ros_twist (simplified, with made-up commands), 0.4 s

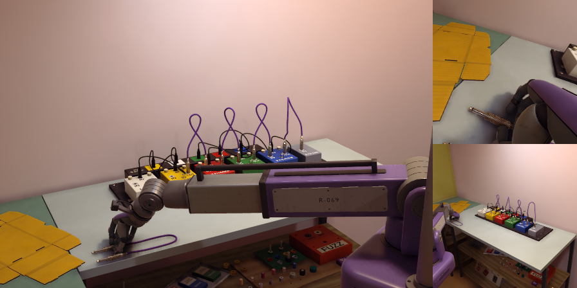R 753 333 -3, 11 40 -91, 91 -41 -7, 9, tips 17 28 104, 18 67 104, 6 36 86, -9 31 79, -18 32 70. Base. Camera -371 1192 797, 61 -71 -34, -76 -65 -2

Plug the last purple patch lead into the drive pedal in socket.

twist: {linear: {x: 0.000, y: 0.000, z: 0.000}, angular: {x: 0.00, y: 0.00, z: 0.00}}
gripper: {position: 0.001}
thumb: {thumb_x: 0.000, thumb_y: 0.013, thumb_z: 0.000}
index: {index_x: 0.003, index_y: -0.017, index_z: -0.001}
middle: {middle_x: 0.000, middle_y: 0.000, middle_z: 0.000}
ring: {ring_x: 0.000, ring_y: 0.000, ring_z: 0.000}
little: {little_x: 0.000, little_y: 0.000, little_z: 0.000}
cmd_vel: {linear: {x: 0.000, y: 0.000}, angular: {z: 0.000}}
